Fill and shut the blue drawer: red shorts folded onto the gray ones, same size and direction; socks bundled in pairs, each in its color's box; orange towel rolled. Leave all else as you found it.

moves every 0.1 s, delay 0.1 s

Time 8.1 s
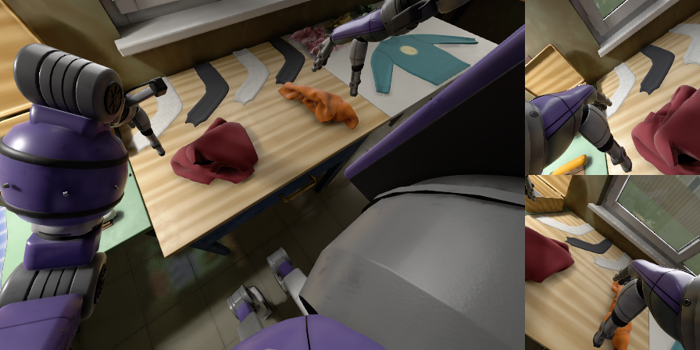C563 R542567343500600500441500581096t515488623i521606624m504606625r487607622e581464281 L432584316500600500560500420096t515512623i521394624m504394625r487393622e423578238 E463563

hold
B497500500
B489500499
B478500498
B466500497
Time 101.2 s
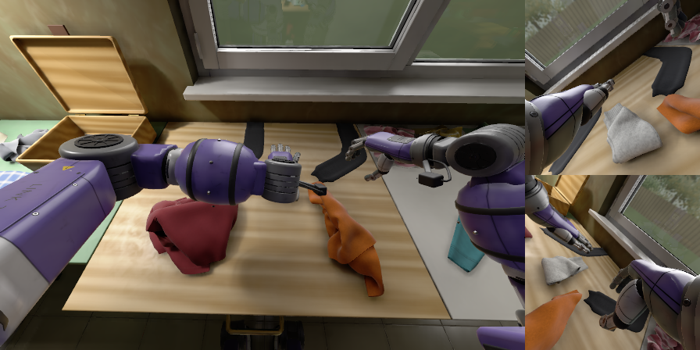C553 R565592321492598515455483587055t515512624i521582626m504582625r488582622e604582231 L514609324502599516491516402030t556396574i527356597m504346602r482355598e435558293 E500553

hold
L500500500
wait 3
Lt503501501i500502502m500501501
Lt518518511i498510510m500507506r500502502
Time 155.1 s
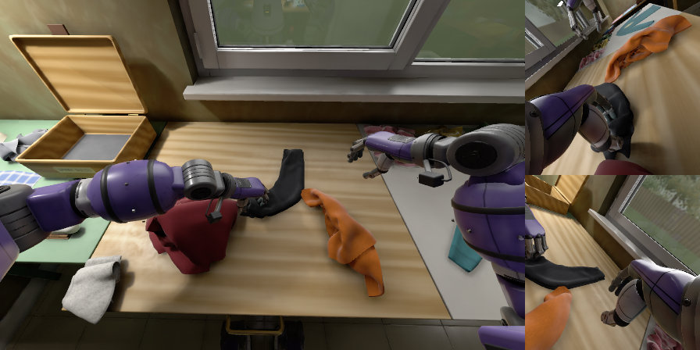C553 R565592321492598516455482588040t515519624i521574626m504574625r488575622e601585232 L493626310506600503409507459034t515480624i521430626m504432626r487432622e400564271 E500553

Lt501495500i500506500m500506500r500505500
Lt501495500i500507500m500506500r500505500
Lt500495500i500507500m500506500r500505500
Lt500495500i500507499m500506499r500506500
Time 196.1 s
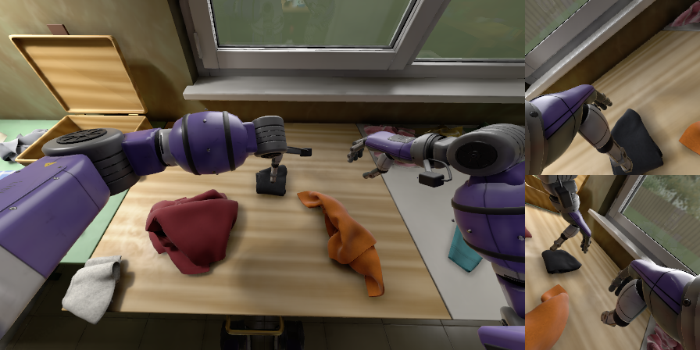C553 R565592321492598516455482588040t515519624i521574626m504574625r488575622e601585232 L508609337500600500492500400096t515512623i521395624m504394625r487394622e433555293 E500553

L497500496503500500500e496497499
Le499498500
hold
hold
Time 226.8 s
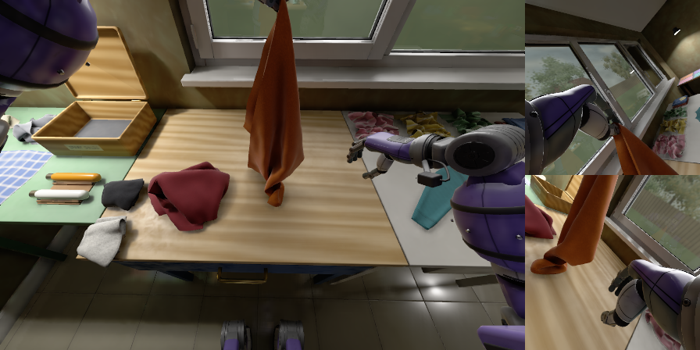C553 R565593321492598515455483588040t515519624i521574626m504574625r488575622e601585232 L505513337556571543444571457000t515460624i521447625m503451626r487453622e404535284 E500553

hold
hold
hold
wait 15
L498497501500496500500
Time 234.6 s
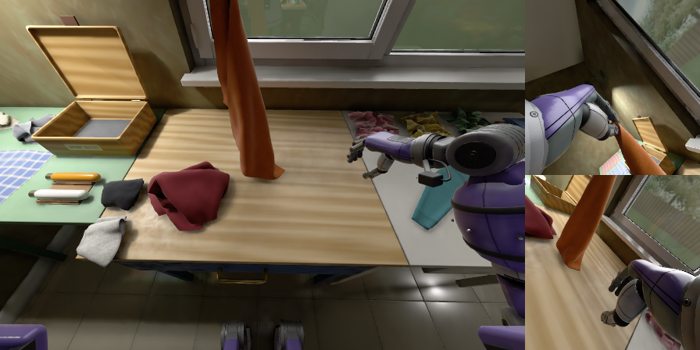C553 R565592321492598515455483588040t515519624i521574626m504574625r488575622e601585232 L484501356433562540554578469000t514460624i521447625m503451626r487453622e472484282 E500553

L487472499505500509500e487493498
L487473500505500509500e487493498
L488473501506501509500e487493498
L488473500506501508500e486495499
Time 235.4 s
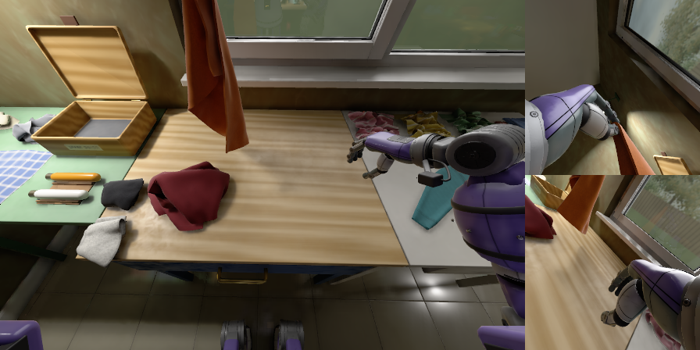C553 R565592321492598515455483588040t515519624i521574626m504574625r488575622e601585232 L473478356422539548533592480000t514460624i521447625m503451626r487453622e461479280 E500553

hold
hold
hold
hold
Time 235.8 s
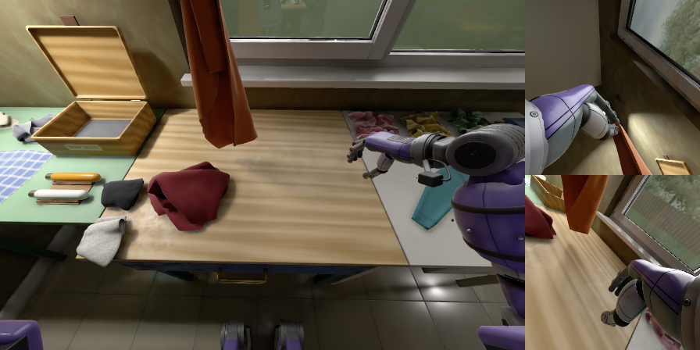C553 R565592321492598515455483588040t515519624i521574626m504574625r488575622e601585232 L473478356421538548532593481000t514460624i521447625m503451626r487453622e461479280 E500553

hold
hold
hold
hold
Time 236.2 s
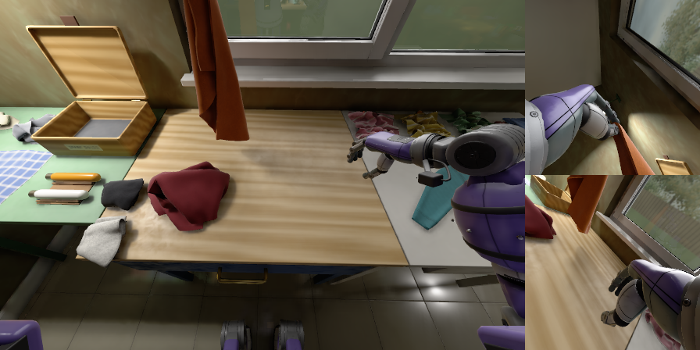C553 R565592321492598515455483588040t515519624i521574626m504574625r488575622e601585232 L473478356421538548532593481000t514460624i521447625m503451626r487453622e461479280 E500553

hold
hold
hold
hold
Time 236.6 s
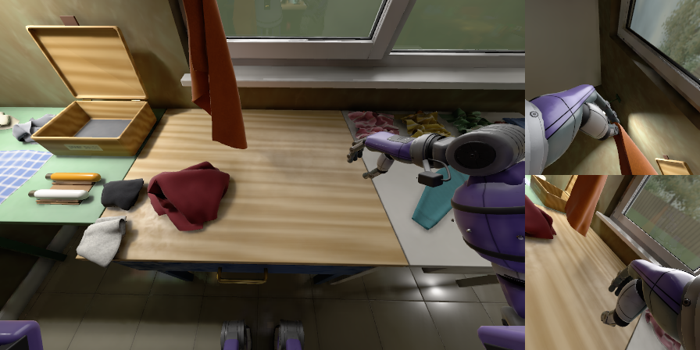C553 R565592321492598515455483588040t515519624i521574626m504574625r488575622e601585232 L473478356421538548532593481000t514460624i521447625m503451626r487453622e461479280 E500553

hold
hold
hold
hold
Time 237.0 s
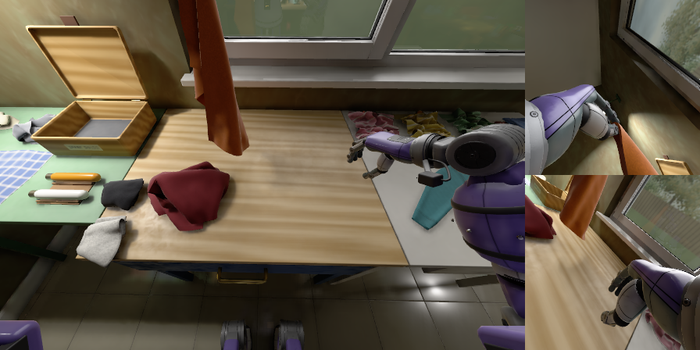C553 R565592321492598515455483588040t515519624i521574626m504574625r488575622e601585232 L473478356421538548532593481000t514460624i521447625m503451626r487453622e461479280 E500553

hold
hold
hold
hold
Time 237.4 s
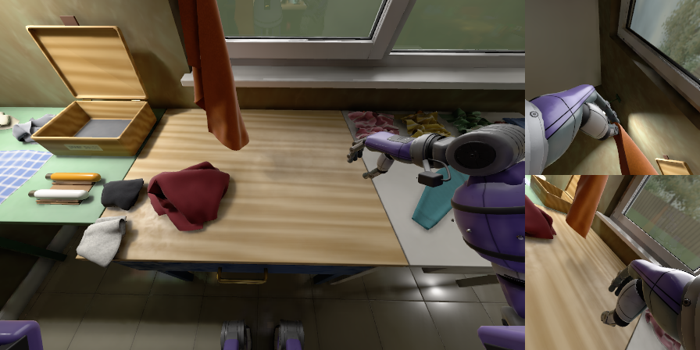C553 R565592321492598515455483588040t515519624i521574626m504574625r488575622e601585232 L473478356421538548532593481000t514460624i521447625m503451626r487453622e461479280 E500553

hold
hold
hold
hold
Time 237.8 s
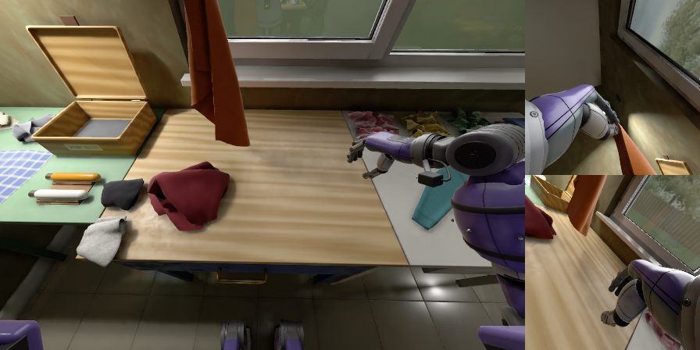C553 R565592321492598515455483588040t515519624i521574626m504574625r488575622e601585232 L473478356421538548532593481000t514460624i521447625m503451626r487453622e461479280 E500553

hold
hold
hold
hold
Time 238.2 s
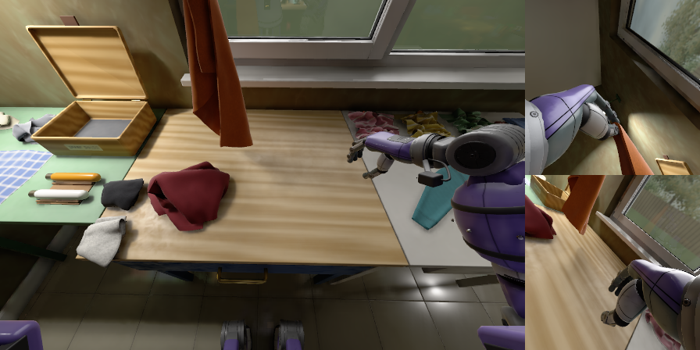C553 R565592321492598515455483588040t515519624i521574626m504574625r488575622e601585232 L473478356421538548532593481000t514460624i521447625m503451626r487453622e461479280 E500553

hold
hold
hold
hold
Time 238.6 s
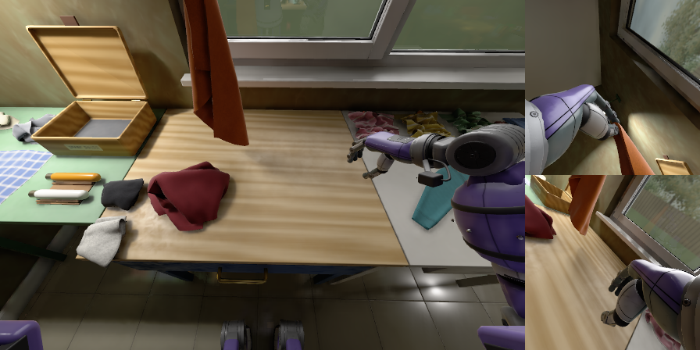C553 R565592321492598515455483588040t515519624i521574626m504574625r488575622e601585232 L473478356421538548532593481000t514460624i521447625m503451626r487453622e461479280 E500553

hold
hold
hold
hold
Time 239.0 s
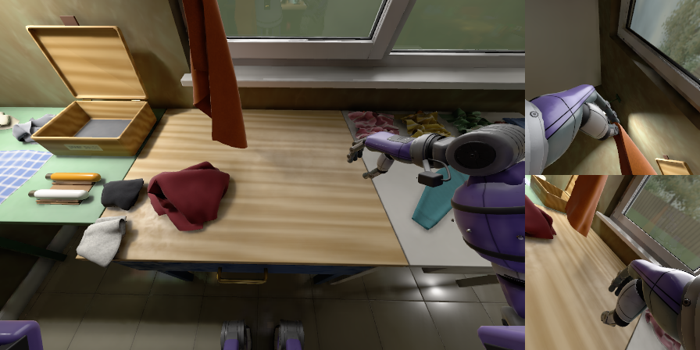C553 R565592321492598515455483588040t515519624i521574626m504574625r488575622e601585232 L473478356421538548532593481000t514460624i521447625m503451626r487453622e461479280 E500553

hold
hold
hold
hold
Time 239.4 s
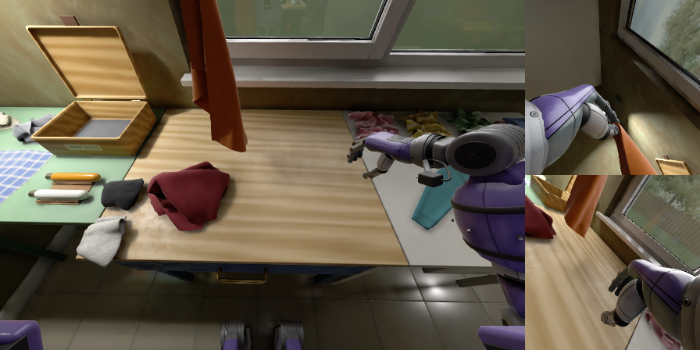C553 R565592321492598515455483588040t515519624i521574626m504574625r488575622e601585232 L473478356421538548532593481000t514460624i521447625m503451626r487453622e461479280 E500553

hold
hold
hold
hold
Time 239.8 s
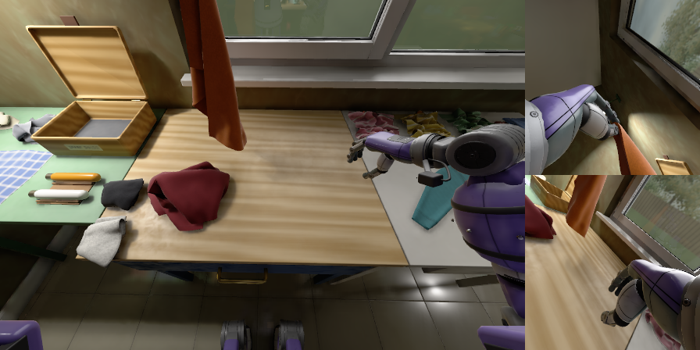C553 R565592321492598515455483588040t515519624i521574626m504574625r488575622e601585232 L473478356421538548532593481000t514460624i521447625m503451626r487453622e461479280 E500553

hold
hold
hold
hold
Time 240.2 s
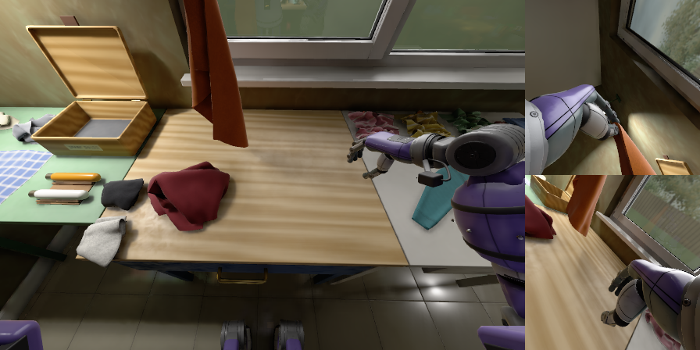C553 R565592321492598515455483588040t515519624i521574626m504574625r488575622e601585232 L473478356421538548532593481000t514460624i521447625m503451626r487453622e461479280 E500553

hold
hold
hold
hold
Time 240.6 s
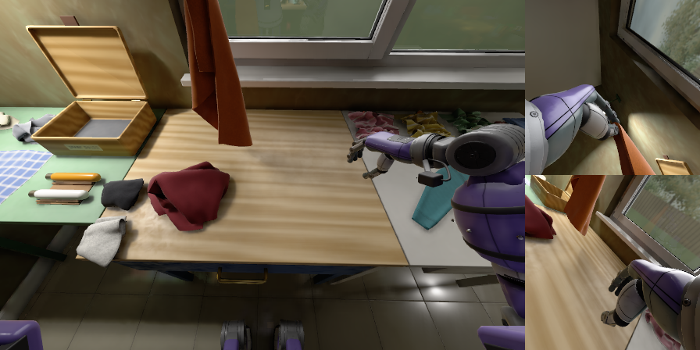C553 R565592321492598515455483588040t515519624i521574626m504574625r488575622e601585232 L473478356421538548532593481000t514460624i521447625m503451626r487453622e461479280 E500553

hold
hold
hold
hold
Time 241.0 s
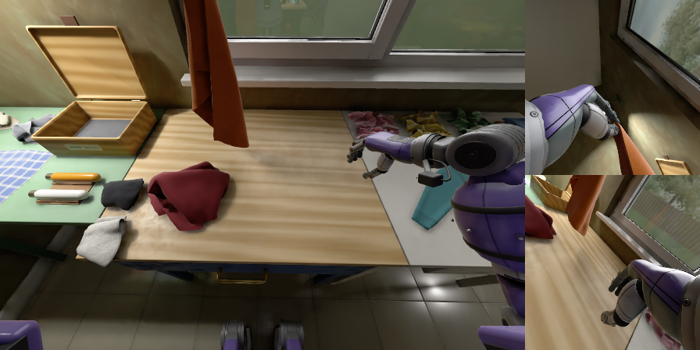C553 R565592321492598515455483588040t515519624i521574626m504574625r488575622e601585232 L473478356421538548532593481000t514460624i521447625m503451626r487453622e461479280 E500553

hold
hold
hold
hold
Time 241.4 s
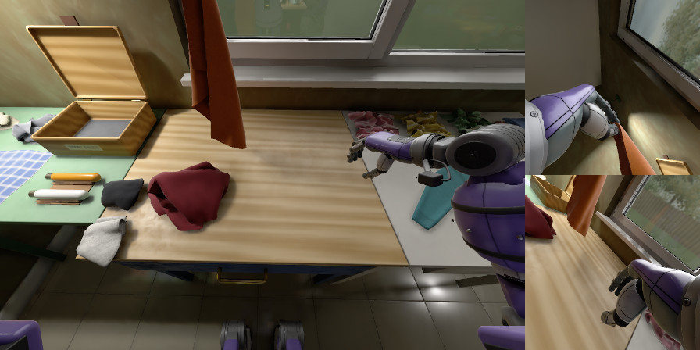C553 R565592321492598515455483588040t515519624i521574626m504574625r488575622e601585232 L473478356421538548532593481000t514460624i521447625m503451626r487453622e461479280 E500553

hold
hold
hold
hold
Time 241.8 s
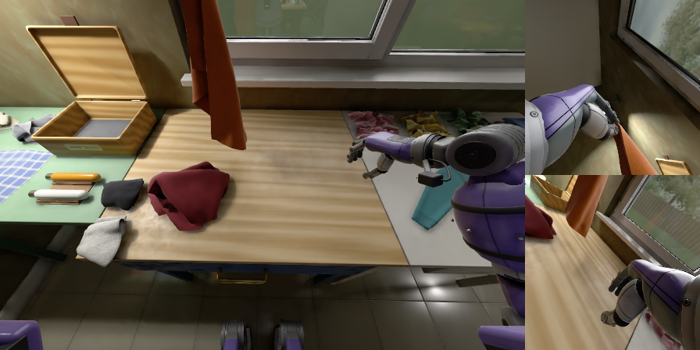C553 R565592321492598515455483588040t515519624i521574626m504574625r488575622e601585232 L473478356421538548532593481000t514460624i521447625m503451626r487453622e461479280 E500553

hold
hold
hold
hold
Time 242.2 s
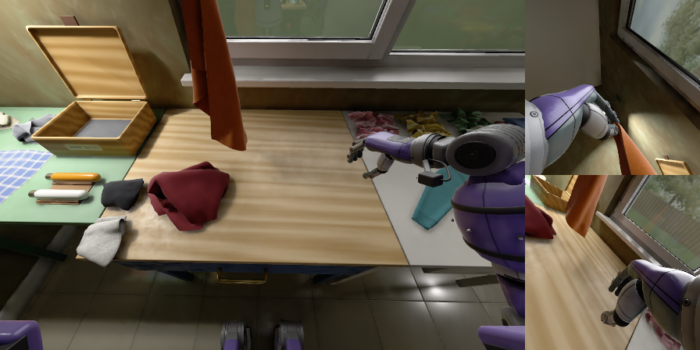C553 R565592321492598515455483588040t515519624i521574626m504574625r488575622e601585232 L473478356421538548532593481000t514460624i521447625m503451626r487453622e461479280 E500553

hold
hold
hold
hold
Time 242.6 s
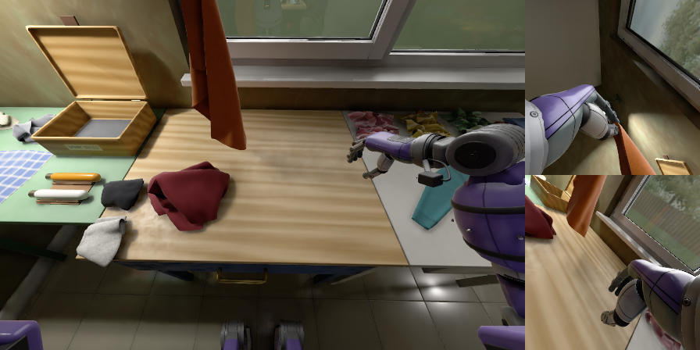C553 R565592321492598515455483588040t515519624i521574626m504574625r488575622e601585232 L473478356421538548532593481000t514460624i521447625m503451626r487453622e461479280 E500553

hold
hold
hold
hold
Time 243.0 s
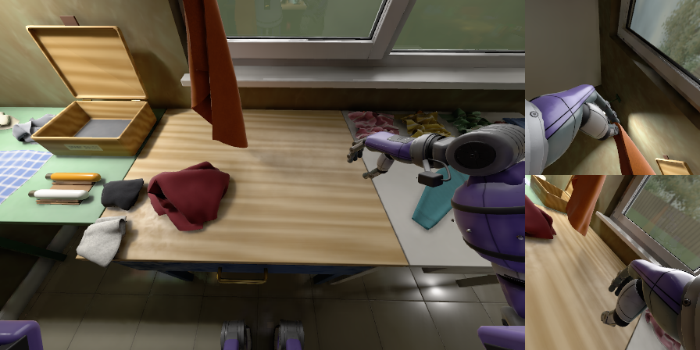C553 R565592321492598515455483588040t515519624i521574626m504574625r488575622e601585232 L473478356421538548532593481000t514460624i521447625m503451626r487453622e461479280 E500553

hold
hold
hold
hold
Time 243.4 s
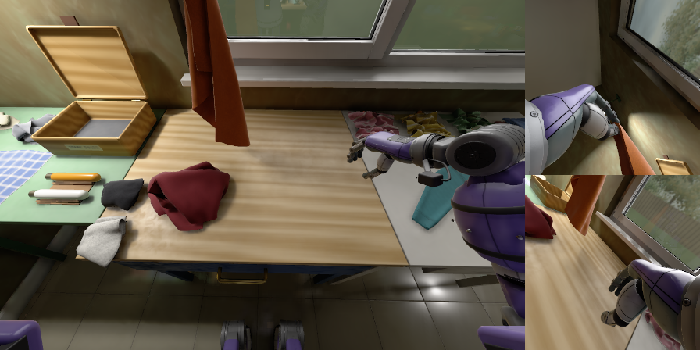C553 R565592321492598515455483588040t515519624i521574626m504574625r488575622e601585232 L473478356421538548532593481000t514460624i521447625m503451626r487453622e461479280 E500553

hold
hold
hold
hold
